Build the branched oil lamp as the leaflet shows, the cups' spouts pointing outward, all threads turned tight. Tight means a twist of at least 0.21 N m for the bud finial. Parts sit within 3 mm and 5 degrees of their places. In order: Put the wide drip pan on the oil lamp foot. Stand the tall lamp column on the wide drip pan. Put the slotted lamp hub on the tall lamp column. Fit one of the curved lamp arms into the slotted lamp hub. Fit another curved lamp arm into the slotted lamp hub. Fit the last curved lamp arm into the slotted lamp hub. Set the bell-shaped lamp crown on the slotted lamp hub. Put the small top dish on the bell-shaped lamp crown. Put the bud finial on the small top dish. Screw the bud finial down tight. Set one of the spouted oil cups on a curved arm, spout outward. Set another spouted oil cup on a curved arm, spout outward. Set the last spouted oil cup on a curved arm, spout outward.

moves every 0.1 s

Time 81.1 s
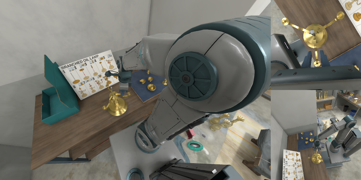C552 R478617338481598499494500600029e524516270 E475552

R548480510500509502500
R555501521499512503500
R555514529500513504504
R553520535500514504500
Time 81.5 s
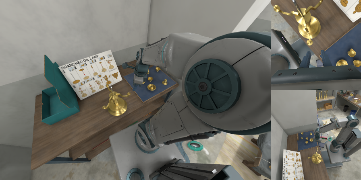C552 R499614346476597502510500599033e526517267 E475552

R553521536500514503500
R553522536501514503500
R553522537501514503504
R554522537501514503500
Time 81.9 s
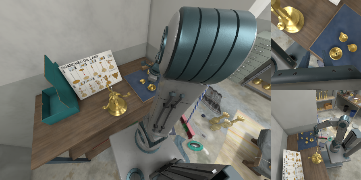C552 R522623360471595508530501595037e519516286 E475552

R554522537502514503500
R555522536502514503500
R555522536502514503505
R554523537502515503500
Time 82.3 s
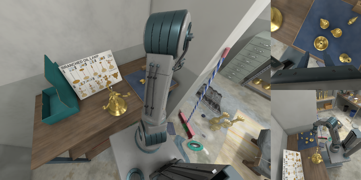C552 R545631375469594516549501587042e517523313 E475552

R554522537503514503500
R553522536503514503500
R552521535503514503500e525533544
R543518530503512502500
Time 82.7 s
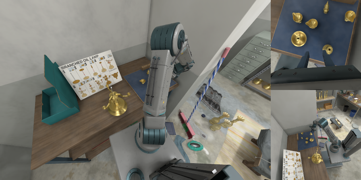C552 R567640390469592526565501576042e526536334 E475552

R530513521502508501503
R517507512502505501500
hold
hold
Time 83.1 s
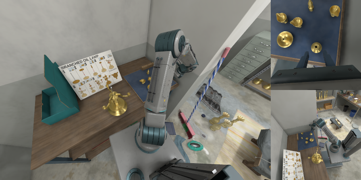C552 R576644396470590530571501570045e532542340 E475552

hold
hold
hold
R497508503
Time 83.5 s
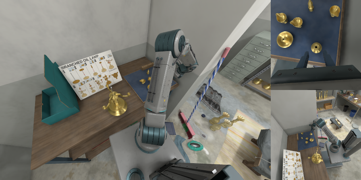C552 R576644396470590530571500570045e532542340 E475552

R494516507
R491525510499500499500
R490528511
R491525509
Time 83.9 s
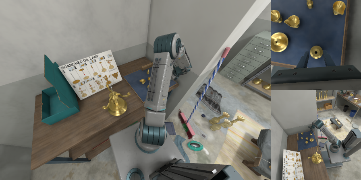C552 R572654400470591529571500570045e532546345 E475552

R494519506
R497510503
hold
hold
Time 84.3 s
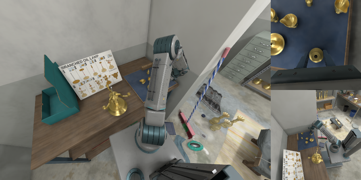C552 R571658402471591530571500570045e532549347 E475552

R500500499500500500460
R500500499500500500460
R500500500500500500460
hold
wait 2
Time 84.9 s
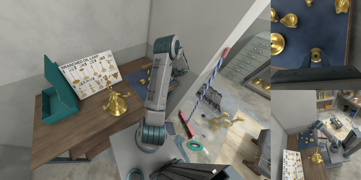C552 R571658402470591530571500570027e532549347 E475552

R500491500
R499481499500499500500
R490467493500497500500
R479459487500495500500
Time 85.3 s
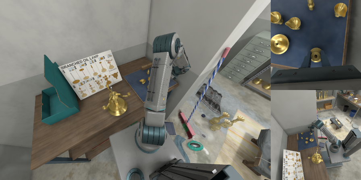C552 R569651400470591529570500572027e529544343 E475552

R465461478500492500500
R456469472500489500500
R452473469500488500500
R452473468499488501500
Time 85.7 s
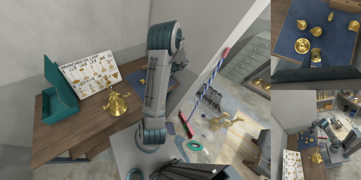C552 R552637390467591525559500581027e520531327 E475552

R452474468499488501500
R452474469500488500500
R452473469500488500500
R452473468500488500500
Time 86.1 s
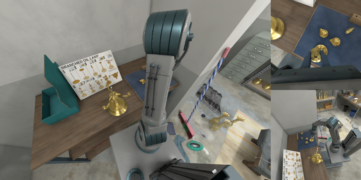C552 R532626377463591519545500590027e516520306 E475552

R452474469499488500500
R451473469499488501500
R452473468500488501500
R452473468500488500500
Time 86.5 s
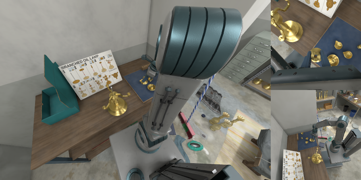C552 R514616365460591512530501595027e520516283 E475552

R452473468500489500500
R452474469500489500500
R452474469500488501500
R452473469499488501500
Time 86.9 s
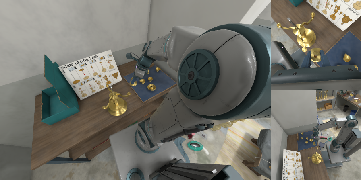C552 R491604351459591505512500599027e526517267 E475552

R454474470499489501500e513503485
R457476472500490500500
R467482479500492500500
R478488486500494501500
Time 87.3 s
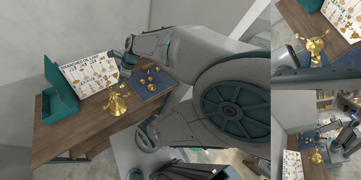C552 R475595340459591499499500600027e530518262 E475552

R490494494
R497497498
hold
hold
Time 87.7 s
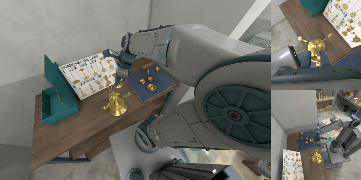C552 R471593338458591497495500600027e531518261 E475552

R489500500
R478501499
R475502498
R480502498
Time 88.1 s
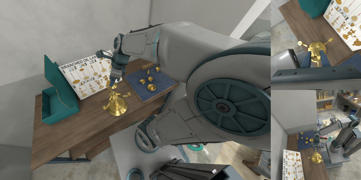C552 R463594337458591497495501600027e529517264 E475552

R488501499500500500500
R494501500
R498502500
R500503499
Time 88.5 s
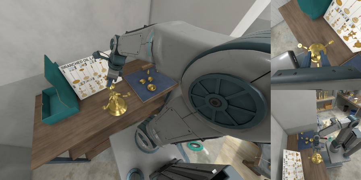C552 R460595337459591497495501600027e527517266 E475552

R500504500
R500505500
R501505500
R501504500
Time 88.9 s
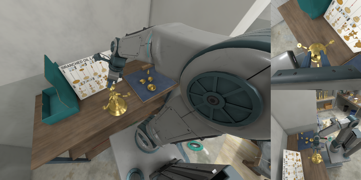C552 R460597337459591497495501600027e527517266 E475552

R500502500
hold
hold
hold
R501510500
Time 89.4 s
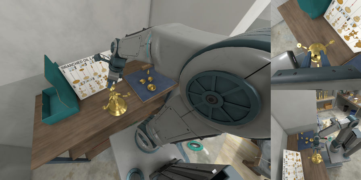C552 R460598337459591497495501600027e526517267 E475552

R501523500
R501535500
R501539500
R501531500
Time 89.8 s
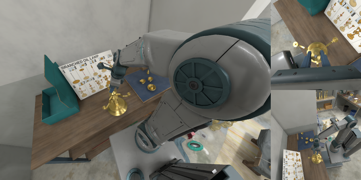C552 R460611337458591497495501600027e523516271 E475552

R501518500
hold
R501501499
hold
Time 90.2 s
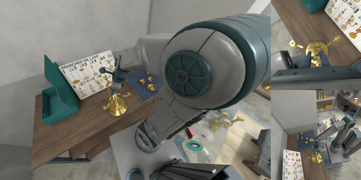C552 R460616337458591498495500600026e521516273 E475552

hold
R500499500
hold
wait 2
R500500500500500500518
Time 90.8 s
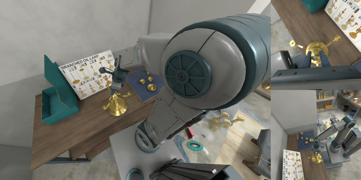C552 R460616337459591497495501600026e521516273 E475552

hold
hold
hold
R502497500
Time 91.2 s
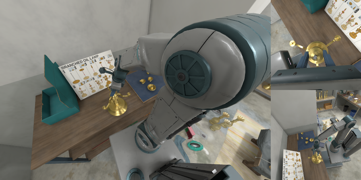C552 R460616337459591497495501600044e521516274 E475552

R505491500
R511482502
R521470507
R532468514500500499500
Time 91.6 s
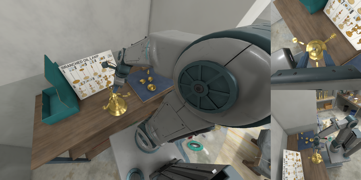C552 R467606339458591498495500600044e525516269 E475552

R543481523500500497500
R547500529500500496497
R547517531500500497500
R547527530500500497500
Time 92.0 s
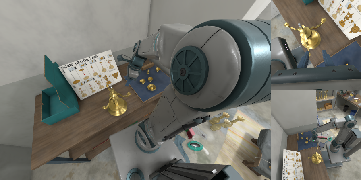C552 R487608350462592498495501600041e523516272 E475552

R546531529500500496500
R546532530500500496500
R546532530501500496500
R546532529
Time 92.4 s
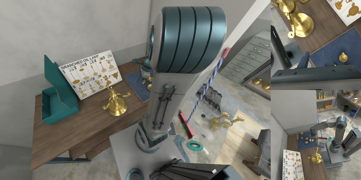C552 R506621362467594498495501600041e516517289 E475552

R545532529500500497500
R545532529500501496497
R545532529501501496500
R545531528501500497500
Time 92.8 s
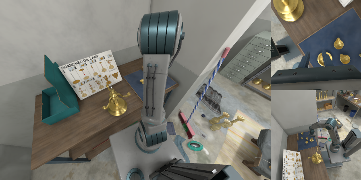C552 R526634374471596498495501600038e513522311 E475552

R544530528501500497500
R538526525501500497500
R527519517
R516511510
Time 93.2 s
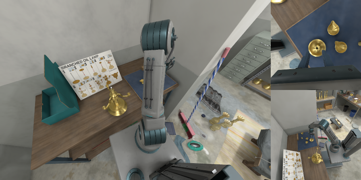C552 R540644383473596498495500600038e516531328 E475552

R507504504500500499500
hold
hold
hold
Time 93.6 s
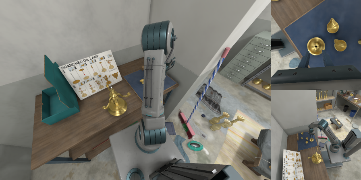C552 R541645384474597498495501600038e516532330 E475552

R497509500
R494518500
R492526500
R491529499501501500500
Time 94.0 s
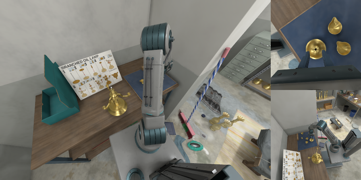C552 R539653384474597498495501600038e516535333 E475552

R492527499
R495520499
R498511500
R499503500
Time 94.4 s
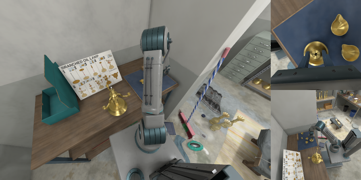C552 R537660384474597499495500600038e516538337 E475552

hold
R500500500500500500462
R500500500
hold
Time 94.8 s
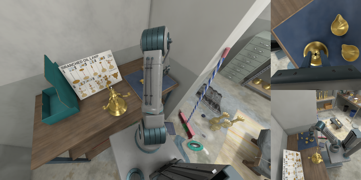C552 R537660384474597499496500600027e516538338 E475552

hold
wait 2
R500490500
R498479498
R491465492
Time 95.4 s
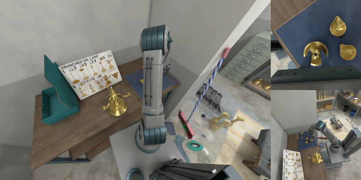C552 R536656383474597499496500600027e515536335 E475552

R481455485
R470454477
R461459470
R458462468
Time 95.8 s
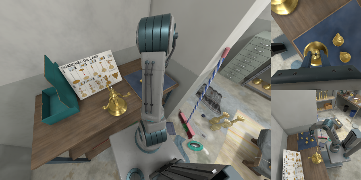C552 R525638375474597499496499600027e511524314 E475552

R458462468
R458463468500500500500
R458463468
R457462468
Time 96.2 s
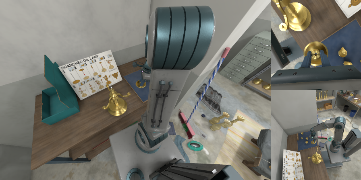C552 R506623361475597500496499600027e516517289 E475552

R457462468
R458462468
R458463468
R458463469
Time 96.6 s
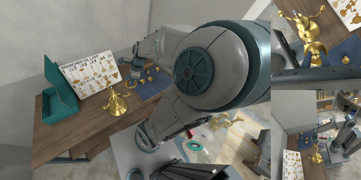C552 R488607348475597499496500600027e525516270 E475552

R461466471
R470474478
R480483485
R490491493
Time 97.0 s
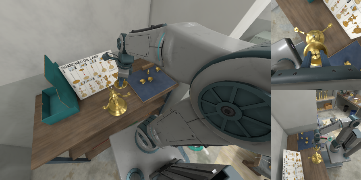C552 R476596339475597499496500600027e530518263 E475552

hold
R499499500
hold
R498499500
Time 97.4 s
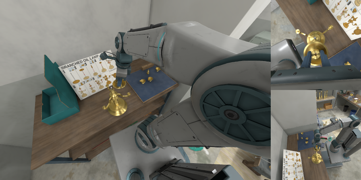C552 R475595337474597499496500600027e530518262 E475552

R486500500
R473501499
R470502499
R475501498
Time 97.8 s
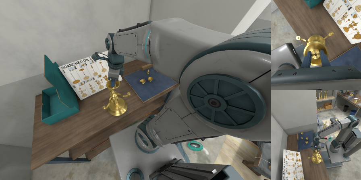C552 R465596337475597499496500600027e527517266 E475552

R484500499
R492501500
R497502500
R500503499500499500500
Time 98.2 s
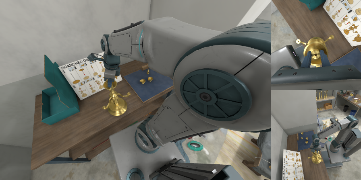C552 R461596337474597499496500600027e525517268 E475552

R500504500
R500505500
R500505500
R501504500
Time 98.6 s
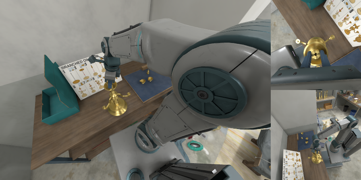C552 R461599337475597499495500600027e524516269 E475552

hold
hold
R500500500
hold
R500501500
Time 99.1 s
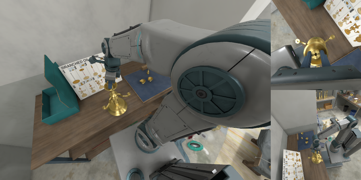C552 R461599337475597499495500600027e524516269 E475552

R500508500
R500515500
R500516500
R501512500
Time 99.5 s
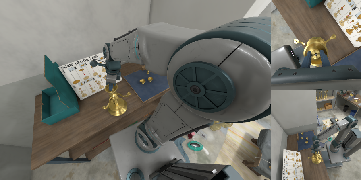C552 R461604337475597499495500600027e523516270 E475552

R501506500
hold
R500500500
hold
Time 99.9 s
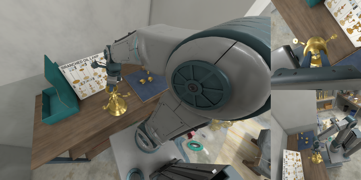C552 R461606337475597499495500600027e522516271 E475552

R500501500500500500511
hold
hold
hold
R500498500
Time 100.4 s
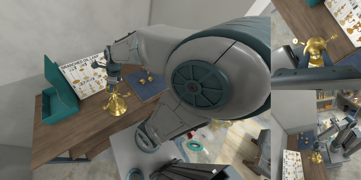C552 R461606337475597499495500600038e522516271 E475552

R502490500
R506481502501499500500
R515471510501492499500
R524467522500483498500
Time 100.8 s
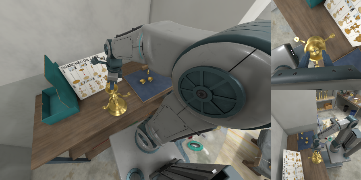C552 R464599339475597499490499600038e524516269 E475552

R531478537500471497500
R535492548501462496503
R537500553501458496500
R539502554502457496500
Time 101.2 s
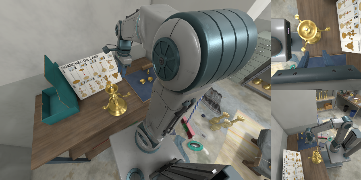C552 R479593357483598489443499582041e516516282 E475552

R539505554503456497500
R538509555504457497500
R537517554504458497500
R535524551504460498500e483515545
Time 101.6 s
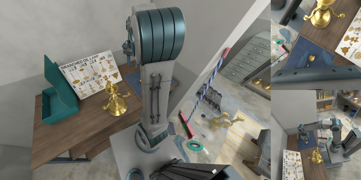C552 R493595377494599486408500540041e507520302 E475552

R534531549504462499500
R531536547504464500503
R530540545504465500500
R529542544504466500500
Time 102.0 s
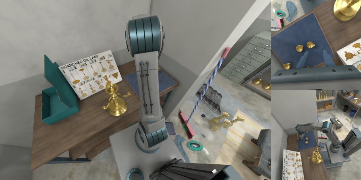C552 R509611399502599490402500480044e504528321 E475552

R528542544504466501500
R527542544504467502500
R527542544504467502500
R527542543504467502500
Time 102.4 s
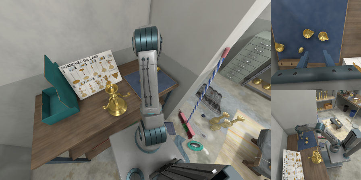C552 R522629418503600495424500436044e509539339 E475552

R526541543504467503500
R524539540503469503500
R519530531502477502500
R511519520502485502500
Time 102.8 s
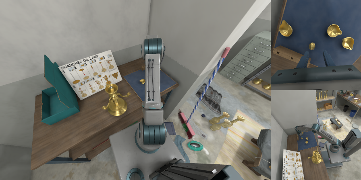C552 R532644433501600498457499410044e519554353 E475552

R504508510502492501500
hold
hold
R500500500
